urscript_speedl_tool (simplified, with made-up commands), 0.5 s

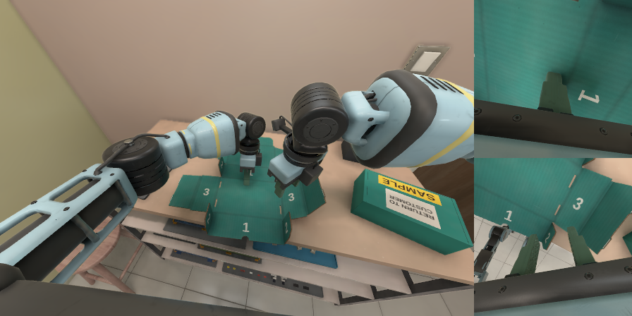R 124 324 231, 4 99 10, 83 -9 55, 43. L 35 464 353, -3 96 -29, 11 29 95, 0. Base. Head 6 44. Camera 480, 0 70 72, 100 0 0

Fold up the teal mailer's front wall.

right: speedl(in_tool([-0.004, -0.129, 0.097, -0.17, 0.12, -1.22]), a=5)
right: rq_move(103)
left: speedl(in_tool([0.000, 0.000, 0.000, 0.00, 0.00, 0.00]), a=5)
left: rq_move(254)
set_base([0.000, 0.000, 0.000])
set_head([0.00, 0.00])
